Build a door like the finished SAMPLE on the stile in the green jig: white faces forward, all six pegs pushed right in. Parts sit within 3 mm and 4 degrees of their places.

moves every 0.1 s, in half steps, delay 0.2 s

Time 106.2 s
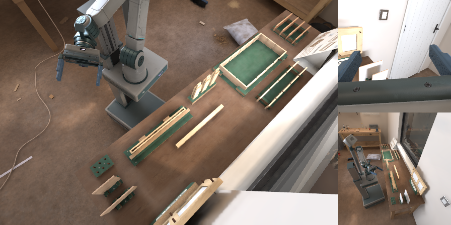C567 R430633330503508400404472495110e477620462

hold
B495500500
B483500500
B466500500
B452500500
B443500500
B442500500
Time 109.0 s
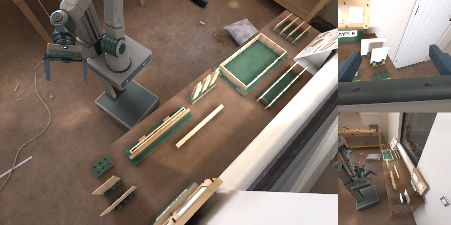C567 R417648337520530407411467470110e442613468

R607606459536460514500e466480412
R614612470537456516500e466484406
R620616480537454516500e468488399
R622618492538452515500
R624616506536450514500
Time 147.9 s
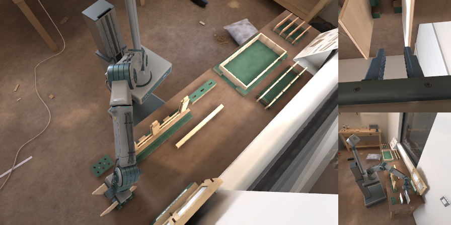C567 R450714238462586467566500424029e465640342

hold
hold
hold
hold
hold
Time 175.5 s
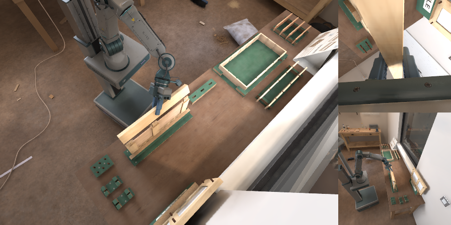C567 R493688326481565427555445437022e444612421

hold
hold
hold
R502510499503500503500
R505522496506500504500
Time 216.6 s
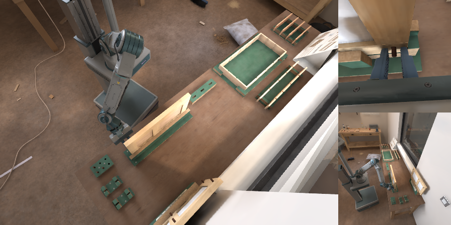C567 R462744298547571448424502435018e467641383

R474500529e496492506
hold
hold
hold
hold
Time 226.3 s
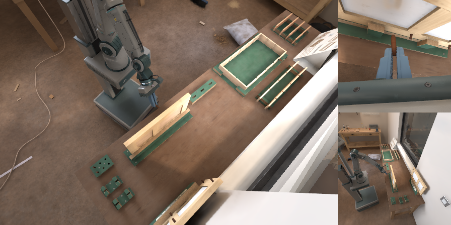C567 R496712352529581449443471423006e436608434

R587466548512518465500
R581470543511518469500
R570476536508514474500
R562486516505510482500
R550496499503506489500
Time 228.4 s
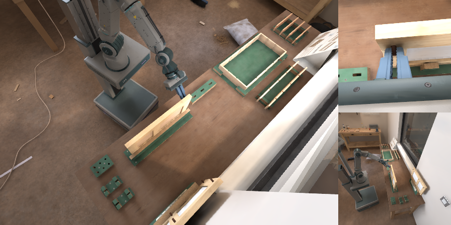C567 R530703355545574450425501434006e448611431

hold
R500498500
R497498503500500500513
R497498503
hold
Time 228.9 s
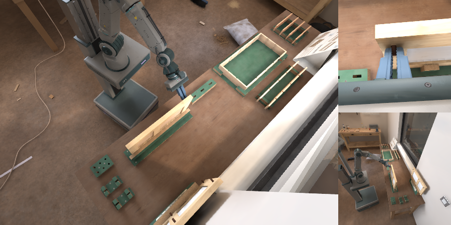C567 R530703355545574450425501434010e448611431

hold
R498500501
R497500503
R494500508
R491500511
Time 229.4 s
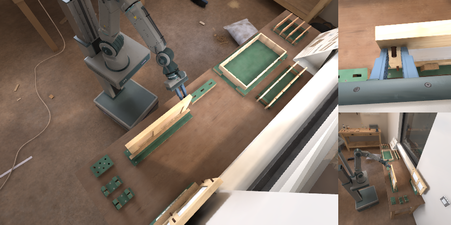C567 R530703355545574450425500434019e448611432

R489500512
R487500513
R486502515
R481500521
R479500526
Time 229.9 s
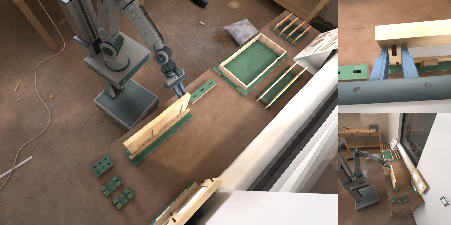C567 R527703358545574450425500434019e445610434

R485500519
R494500508
R500500500500500500500
hold
hold
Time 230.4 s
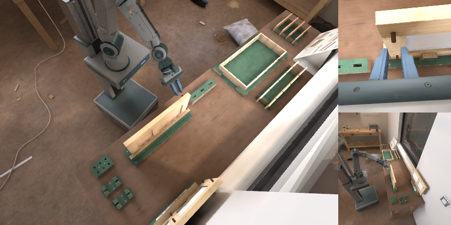C567 R524703362545574450425500434019e441609435

R469506495499498509500
R437514487497498518500
R410524468496498527500
R400532450496496533500
R396538439495496537500
R394538438496496539500
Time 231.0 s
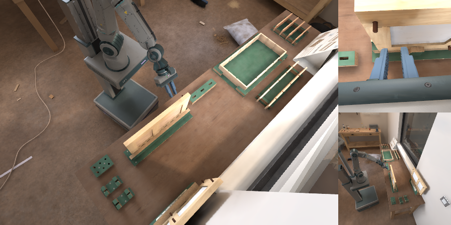C567 R511706358536578449427489433019e438609435

R396538437496496539500
R396536437496494539500
R395536435494494540500
R395534435494494540500
R399534436496492539500
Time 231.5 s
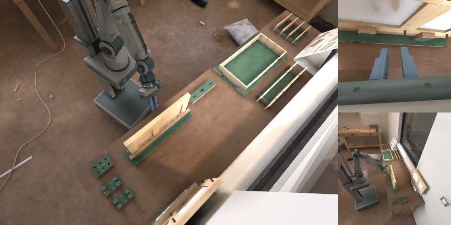C567 R485716342511584447438464430019e443610429

R403534434498488539500
R408532435500484538500e546524454
R412530436500482538500
R419526438502482537500
R423524438503480537500
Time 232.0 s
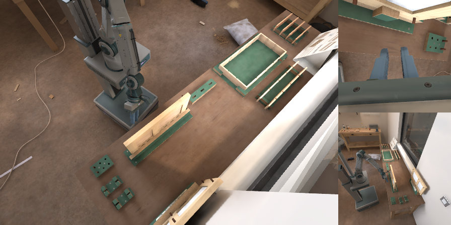C567 R461725326489583445461446425019e454615418

R430524440505478534500
R435524443507476534500
R440522446509476533500
R445520446509476533500
R449520447510474530500
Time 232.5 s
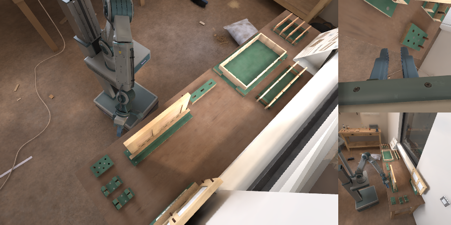C567 R443731311475580445494442419019e458622403

R452518450512474530500
R454518450512474530500
R459516452511472528500
R464516453513472527500
R462514453513472527500
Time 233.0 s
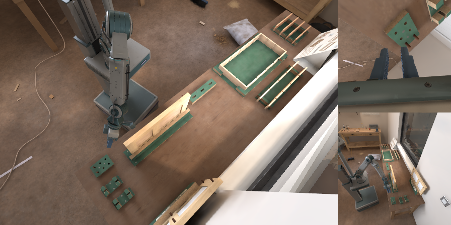C567 R430736298467577446527453416019e457629390

R461516452514474529500
R463516451514472529500
R461516452513472527500
R462514453513472527500
R464514453513474527500
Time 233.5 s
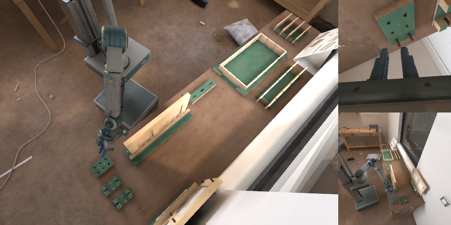C567 R421740285461575447556473422019e451636379

R464514455513474527500
R466514460512476524500
R473510467511480520500
R485506480
R495500491501496504500
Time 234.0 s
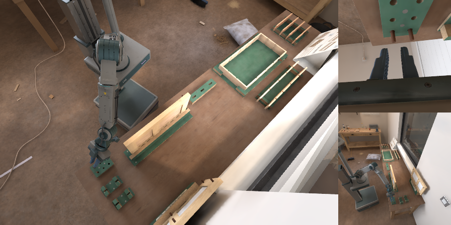C567 R412744275457572446576496435019e446643371

hold
hold
hold
R498514501
R498528501
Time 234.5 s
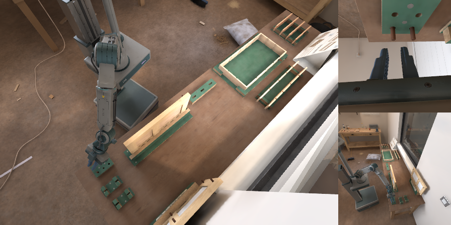C567 R411744273457572445578500437019e445644370

R499536498
R501530497
R500518500
R500508500
hold
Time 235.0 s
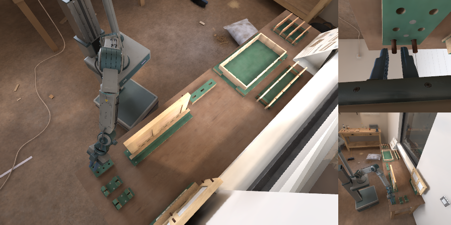C567 R411751272456572445578500437019e449648367

R500500500500500500481
hold
hold
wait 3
R500484500
R500468500
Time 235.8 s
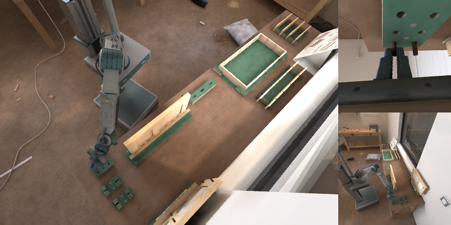C567 R411751272456572445578500437006e449649367

R498452501
R498448501
R500464500
R500484500
hold
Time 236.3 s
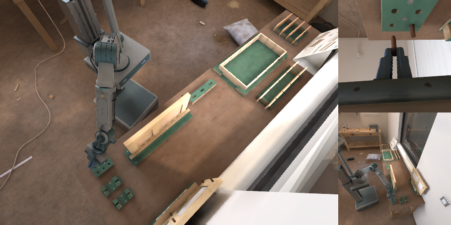C567 R411741272457572445578500437006e444642371

hold
hold
R505492509499508492500
R511486520500516481500
R515478527502522472500
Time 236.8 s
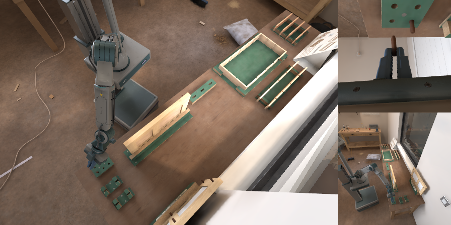C567 R411741273457572446577498436006e443642371

R516478531502524468500
R518476530502526466500
R519476532500526468500
R521476531500526468500
R522476531502526468500
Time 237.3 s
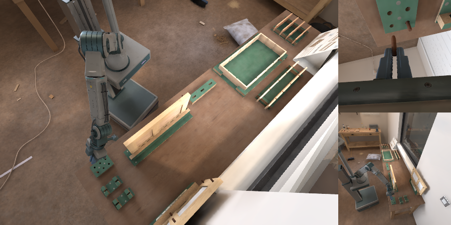C567 R415735280467583454559481422006e433634377

R522474529502526466500
R522474529502526466500
R524476528502524468500
R525476526502524468500
R524476524500526468500
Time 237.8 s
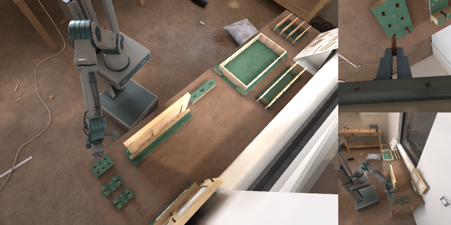C567 R421729287482590461533469411006e426628384

R526476523500526466500
R529474524502526466500
R531474524502526466500
R530474522502526468500
R531474519500526468500
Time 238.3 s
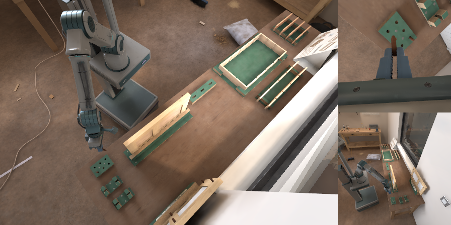C567 R428722293499593464502464407006e420623390

R531474519500524468500
R533474519500524466500
R533474517502526466500
R533474517502526468500
R535474516502526468500
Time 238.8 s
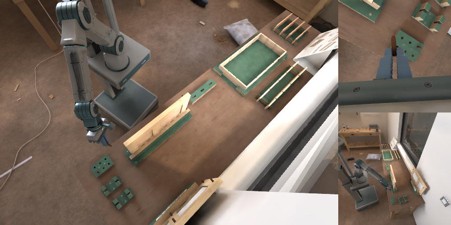C567 R436716298517591463472469409006e417620397

R535474516500524468500
R535474516500526466500
R534472514500526466500
R535472516502526466500
R534472514502524468500
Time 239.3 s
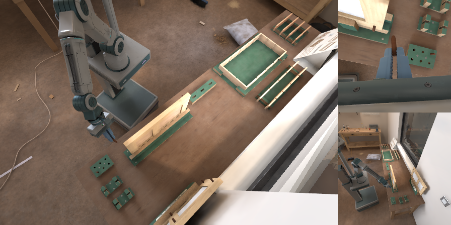C567 R445709302533584458444481419006e415617403

R534472514500524468500
R537474511501524470500
R539484502501518477500
R541494491500510485500
R526500490500504494500
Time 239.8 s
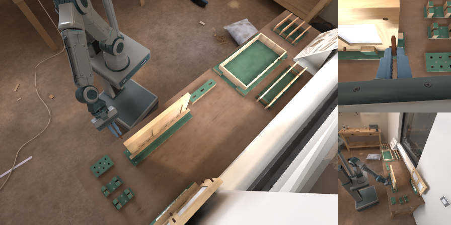C567 R454702305544575451427499432006e414615409

R511500496
hold
R500500500
hold
R503498497
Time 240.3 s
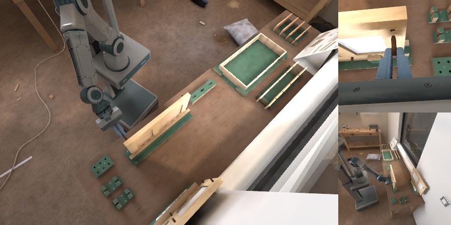C567 R457703304545574450425501433006e415615407

R508498493
R515500487
R517500482
R519500479
R520498477
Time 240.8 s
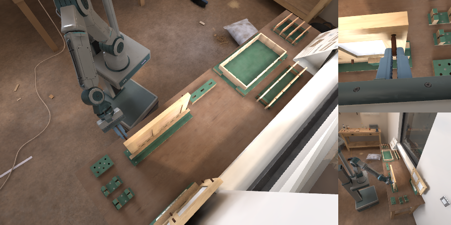C567 R460702302545574450425501433006e416616405

R520498477
R519500479
R514500485497502499500
R509498489497502499500
R504498494
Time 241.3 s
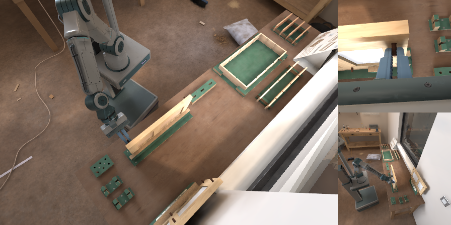C567 R464702296545574450425501434006e417618401

R503498497
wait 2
R499498503
R497498505500500500512
hold
R499498503
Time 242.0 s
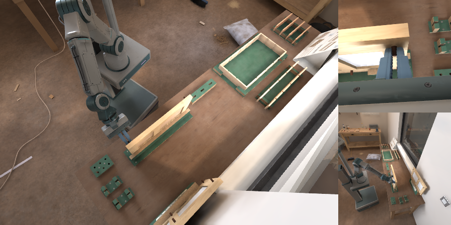C567 R464702296545574450425501434006e418618401

hold
R498500501
R497500503
R494502508
R489500512
